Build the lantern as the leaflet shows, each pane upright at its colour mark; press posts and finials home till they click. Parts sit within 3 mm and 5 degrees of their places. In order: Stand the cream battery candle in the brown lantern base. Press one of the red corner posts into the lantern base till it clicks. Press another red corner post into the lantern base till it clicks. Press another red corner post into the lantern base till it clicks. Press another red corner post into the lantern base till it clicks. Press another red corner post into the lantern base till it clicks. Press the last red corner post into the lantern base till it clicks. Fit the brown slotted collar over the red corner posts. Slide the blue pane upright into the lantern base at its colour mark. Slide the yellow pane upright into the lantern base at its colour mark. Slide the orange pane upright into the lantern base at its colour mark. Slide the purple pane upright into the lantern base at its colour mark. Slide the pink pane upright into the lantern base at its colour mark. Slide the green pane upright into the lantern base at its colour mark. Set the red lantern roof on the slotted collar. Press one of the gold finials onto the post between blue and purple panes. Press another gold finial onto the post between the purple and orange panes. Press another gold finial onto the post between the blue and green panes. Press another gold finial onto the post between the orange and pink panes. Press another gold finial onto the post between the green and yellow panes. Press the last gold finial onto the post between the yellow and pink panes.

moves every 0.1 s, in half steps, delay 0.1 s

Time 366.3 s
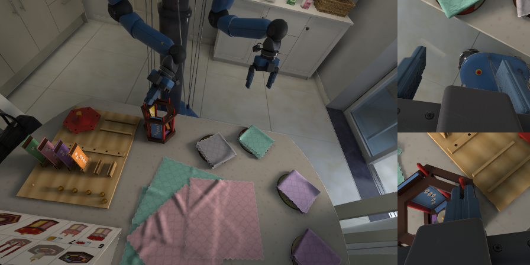C554 R469649390454566440420500561005e432598472 L590632417504597474401500484094e540598492

hold
R501496502
R504486507
R508476512502500499500
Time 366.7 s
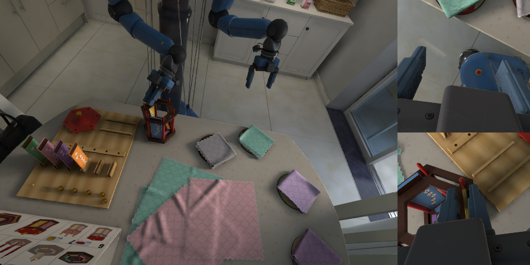C554 R469648390454566440420500561016e432598472 L590632417504597474401500484094e540598492

R504470507502498499500
R494468494502498499506
R478472476504494499500
R460478458508490498500
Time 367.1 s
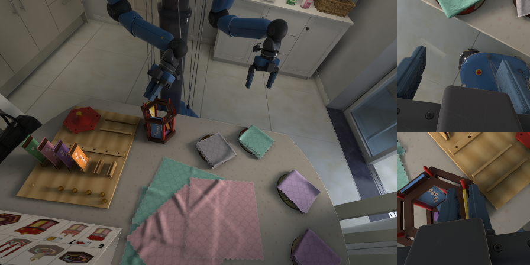C554 R470643391455567440420500560016e431598472 L590632417504597474401500484094e540598492

R445486444511486496500
R437494434513482494500
R434496431513480494500
R432494429511480494500
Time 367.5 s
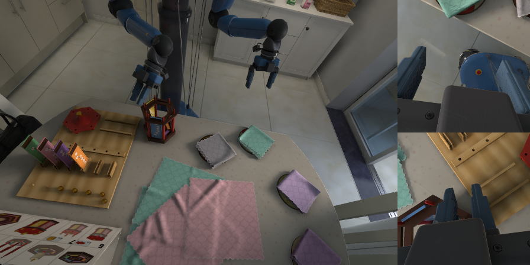C554 R457640377465574442413498549022e434598478 L590632417504597474401500484094e540598492

R432496429511480496500
R433496429513480496500
R433496429513482494500
R432496429513482494500
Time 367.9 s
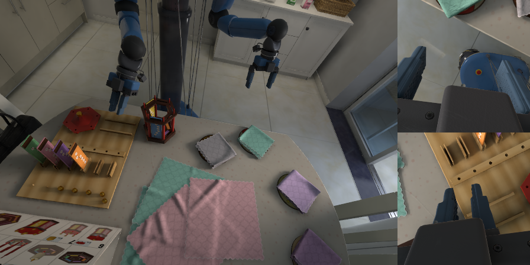C554 R442639361477581446406497535022e440599469 L590632417504597474401500484094e540598493

R432496431513482496500
R432496431513480496500
R433498433515480495500
R436500436513482494500
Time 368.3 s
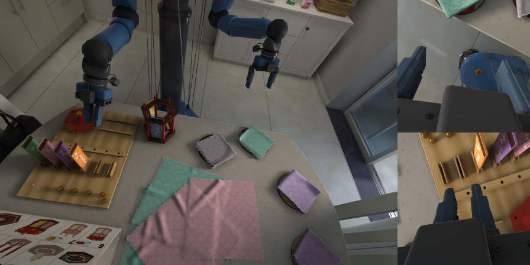C554 R427638345488587452402498521022e439597450 L590632417504597474401500484094e540598492

R448510447509486495500
R463520463508490498500
R479528479
R491528490502498499500
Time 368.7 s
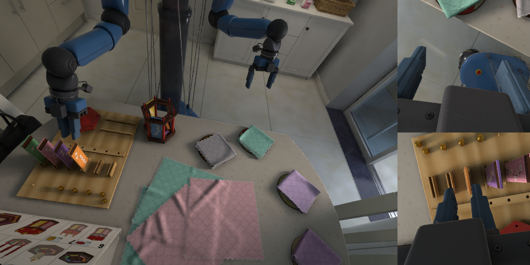C554 R416641335496590458401500511022e435594437 L589632417504597474401500484094e540598492

R497516499
R498504501
hold
R500500500
